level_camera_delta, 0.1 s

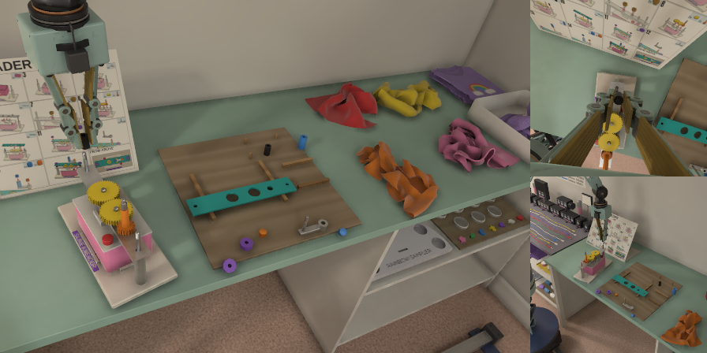R -287 568 712, 2 100 1, 79 -2 61, 17. Base. Camera 780, 10 66 75, 99 -14 0

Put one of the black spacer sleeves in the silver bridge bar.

R497506499499501502483 B500500500
